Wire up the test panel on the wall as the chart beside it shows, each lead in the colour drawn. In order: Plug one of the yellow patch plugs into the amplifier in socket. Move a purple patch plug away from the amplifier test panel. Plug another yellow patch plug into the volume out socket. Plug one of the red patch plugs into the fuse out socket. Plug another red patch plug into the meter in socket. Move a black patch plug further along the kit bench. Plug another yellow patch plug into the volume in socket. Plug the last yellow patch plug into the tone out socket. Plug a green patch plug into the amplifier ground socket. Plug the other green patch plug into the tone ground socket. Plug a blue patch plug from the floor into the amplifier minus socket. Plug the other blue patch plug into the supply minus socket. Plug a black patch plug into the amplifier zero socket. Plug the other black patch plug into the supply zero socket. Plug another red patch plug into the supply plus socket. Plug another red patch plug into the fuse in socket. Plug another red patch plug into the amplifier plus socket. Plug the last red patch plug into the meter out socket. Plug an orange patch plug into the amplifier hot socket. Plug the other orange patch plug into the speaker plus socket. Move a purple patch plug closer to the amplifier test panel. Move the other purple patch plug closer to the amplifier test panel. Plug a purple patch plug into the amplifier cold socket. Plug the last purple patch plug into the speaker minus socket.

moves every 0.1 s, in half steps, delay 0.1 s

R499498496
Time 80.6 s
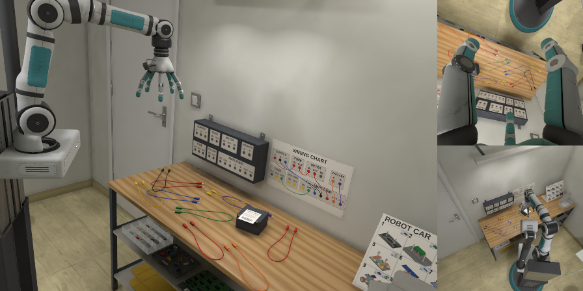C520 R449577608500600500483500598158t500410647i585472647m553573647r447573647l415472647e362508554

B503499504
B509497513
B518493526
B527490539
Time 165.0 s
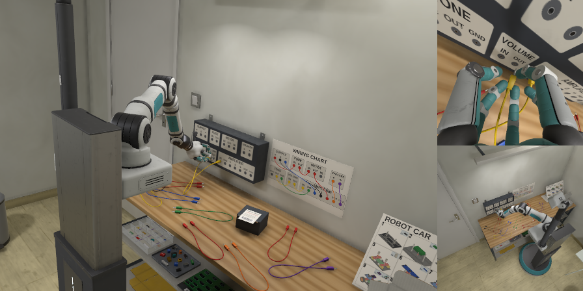C520 R500688714563561548543524413040t500464647i527491647m522530647r505509643l494490645e450573616

hold
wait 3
R505500502495498508500
R511504507490498514500
R514504508490498514500
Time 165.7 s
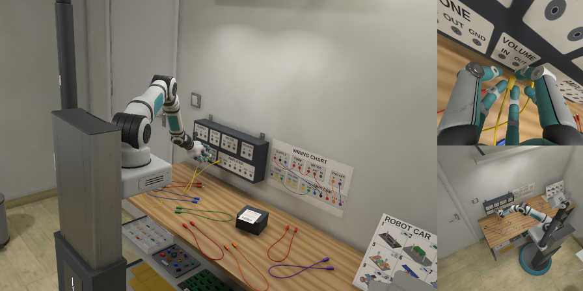C520 R501688715559566546543523413040t500464647i527491647m522530647r505509643l494490645e452573616

R511504507490496514500
R508500505
R505500502499500503500
R504500500
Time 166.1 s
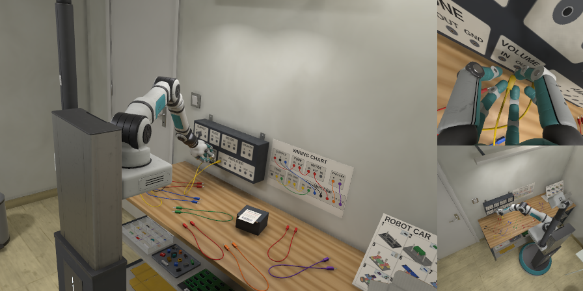C520 R503690717554572544542522412040t500464647i527491646m522530647r505509643l494490645e454575616

R506500500
R506500500
R504500500
R504498499
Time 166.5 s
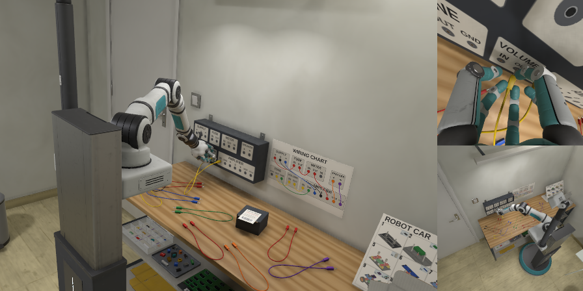C520 R504690718554572544542522412040t500464647i527491647m522530647r505509643l494490645e455576616

R504496499
R502496499
hold
hold
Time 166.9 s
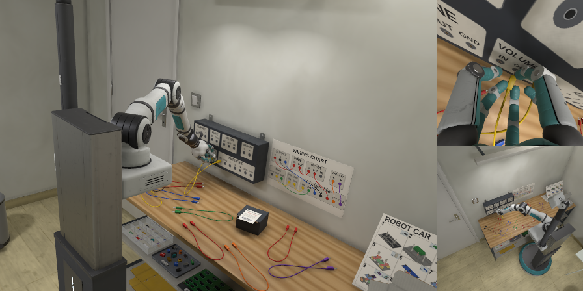C520 R505690718554572544542522412040t500464647i527491646m522530647r504510643l493490645e455576616

R501496497505500496500
R500494496509500490500
R499492496511500489500
R499492498511500489500
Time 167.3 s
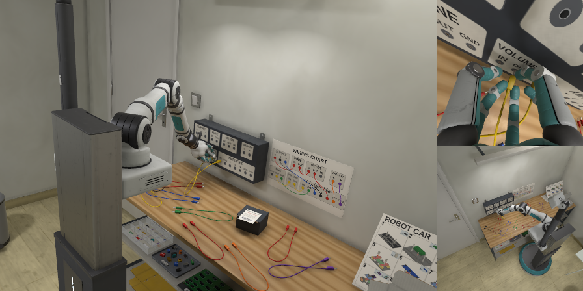C520 R505690718557567548544525413040t500464647i527491647m522530647r504510643l493490646e454576616

R502494499508500493500
R504496500
R508496503
R508496505
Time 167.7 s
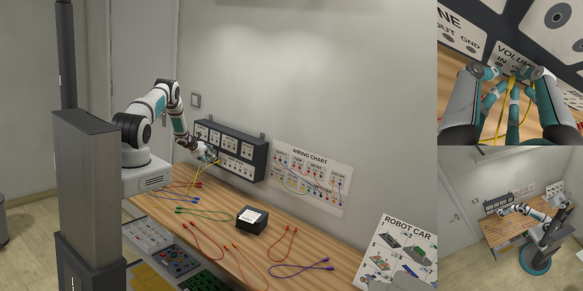C520 R505689719559563550544526414040t500464647i527491647m522530647r504510643l493491646e454577617

hold
hold
hold
Rt500514500i494502500m492489500r494509501l490497500
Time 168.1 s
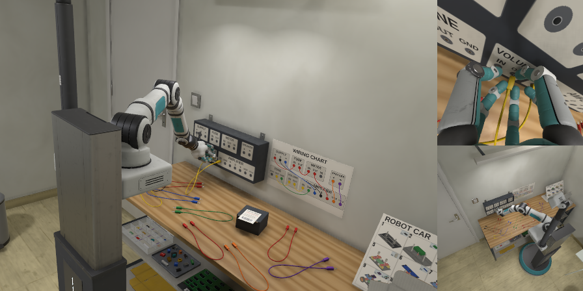C520 R506689719559563550544526414040t500464647i527491647m522530647r504510643l493491646e454577617

R504496499
Rm492490500r494509501l490496500
Rr493508500l489497500
Rr490505502l493501501
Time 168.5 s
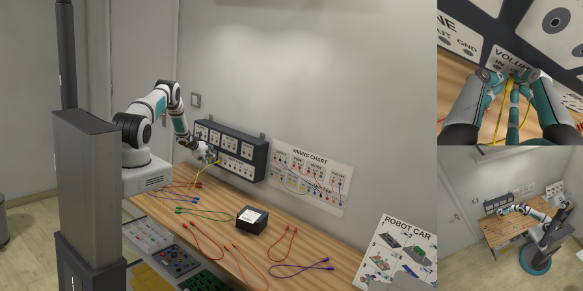C520 R506689720559563550544526414028t500477647i521493647m514519647r498519644l482488646e454578617

Rr491501503l497504501
Rr493498503
Rl501503500
Rl501502500
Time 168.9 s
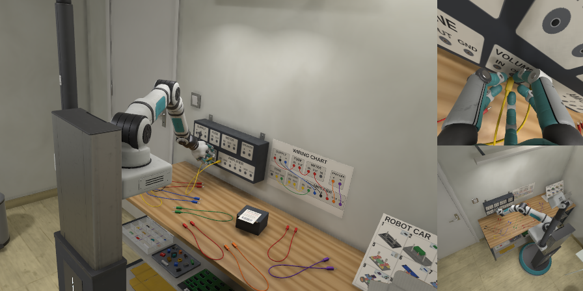C520 R506689720559563550544526414029t500478647i521493646m513519647r488520647l478491647e454578617

Rr499499500
Rl500501500
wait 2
R498498494504498494500
R495500491508498488500
R495502491514496482500
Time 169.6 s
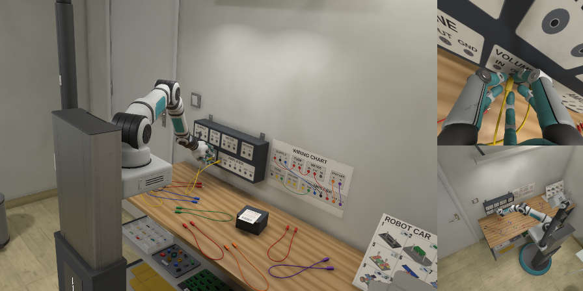C520 R506689719561560552546526415029t500478647i521493646m513519647r487519647l479493647e453578617

R498504494519494478500
R498506494521494475500
R498504494522494474500
R498504494522494474500
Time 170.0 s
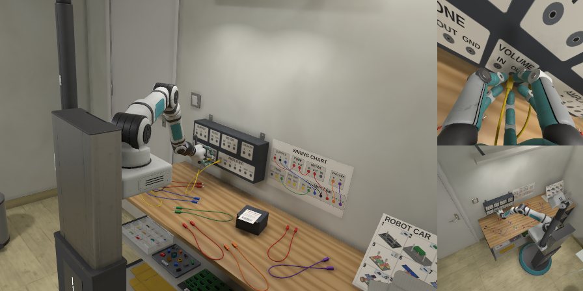C520 R505690719567541561554529421029t500478647i521493646m513519647r487519647l479493647e452584618

R498504494521494475500
R499502496518496478500
R499500496513498484500
R499498496507498491500
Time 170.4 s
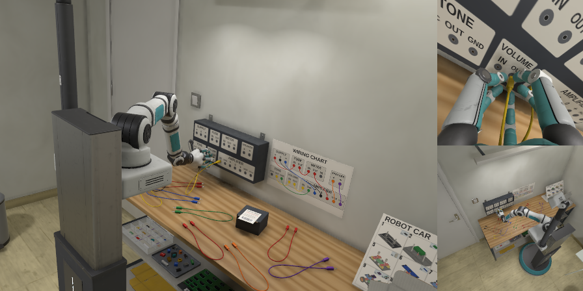C520 R505691719570520568562531428029t500478647i521493646m513519647r487519647l479493647e451594619

hold
hold
hold
Rt500504500i497501500m498496500r502497500l503501500
Rt500505500i496502500m497495500r503496500l505502500
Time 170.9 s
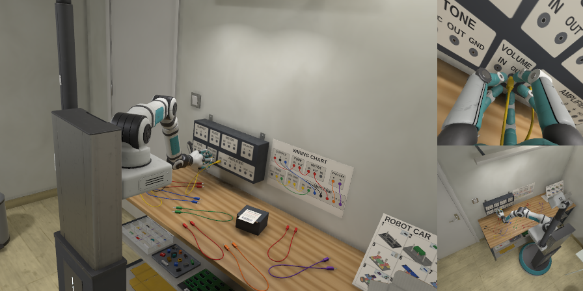C520 R505690719570517569563530429028t500478647i521493647m513518647r487518647l479493647e451595619

Rt500505500i495502500r503496500
Rt500505500i495502500m496495500r503495500l505502500
Rt500505500i495501500m496495500r503495500l505502500
Rt500505500i495501500m496495500r503495500l505502500
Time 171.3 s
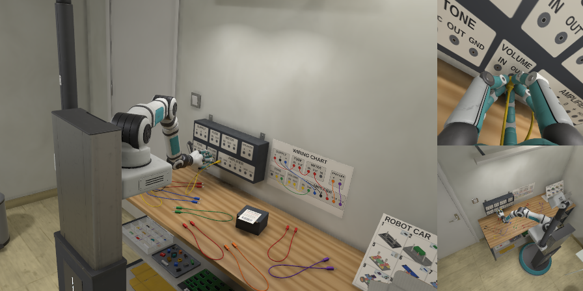C520 R505690719570517569563530429015t500485647i515495647m509512647r491513647l484495647e451595619

Rt500505500i495502500m496494499r503495500l506502500
Rt500500499i495502500m499498499r501499500l501500500
Rt500502499i498501499m498497498r502497498l503501498
Rt500514492i483506489m488483488r512484488l519506488
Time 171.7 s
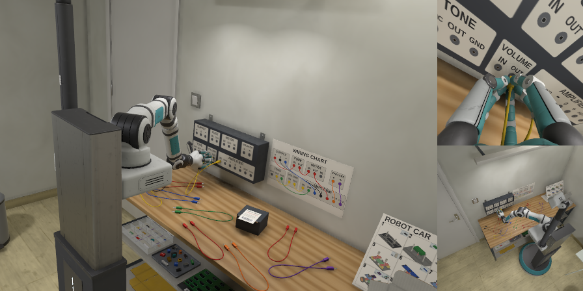C520 R505690718570517569563530429012t500486647i512496648m508511648r491511648l486495648e451594619

Rt500525484i470510475m480472474r520473475l532511475
Rm480472474r520473475l532511475
hold
Rl530511476
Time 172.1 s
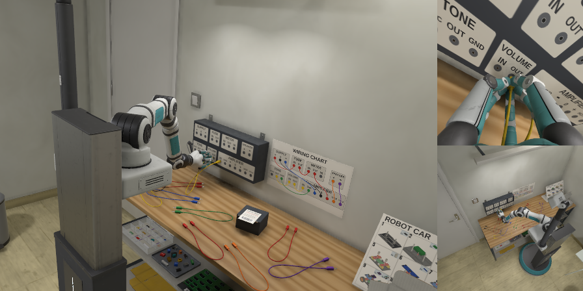C520 R505690719570517569563530429007t500489646i511497646m507510647r493509647l489496646e451595619

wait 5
R498498494
hold
Rt500525483i468510473m478469470r521472472l533512473
Rt500527480i465511468m476467465r523469467l536513468
R500498496t500529477i462512463m474465460r524467463l538514463
R507498502
R514498510t500529477
R518496514i462512464
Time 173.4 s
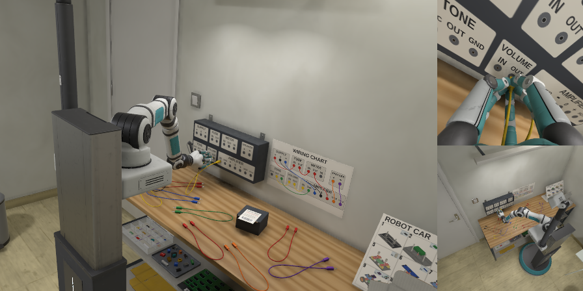C520 R505691719570517569563530429006t500490646i511497646m507510647r493509646l490496646e452596619

R522496518
R521496516
R521496516
hold
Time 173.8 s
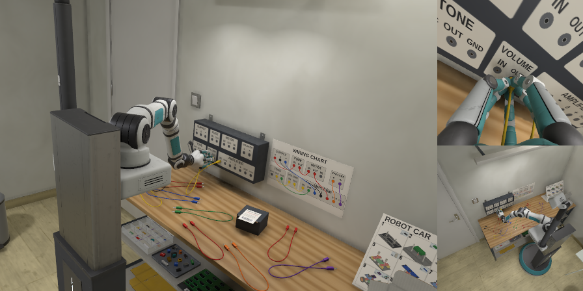C520 R506690720570517569563530429006t500490646i510498645m506511647r492508646l490495646e452597619

hold
R515498507
R509498501
R502498495
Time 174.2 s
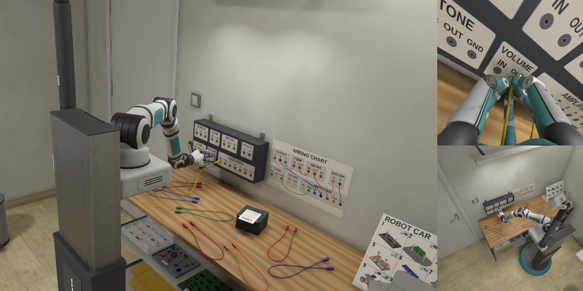C520 R506690720570517569563530429006t500490646i510498645m505511647r491507646l490495646e452596619

R498498490
R498498490
hold
hold
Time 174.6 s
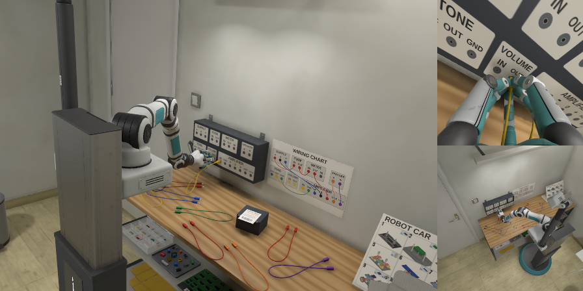C520 R506690720570517569563530429006t500490646i510498645m505511647r491507646l490495646e452595619

R500498494t500525481i467510470m479467466r524472468l533514469
R500498496t500508492i485504487m490483484r513488485l515508486
Rt500488499i509496499m506504497r498508498l491500498
R498498494t500481501i517493501m512513500r492516500l482497501
R481498479t500480502i519493502m513515500r491518501l480497501
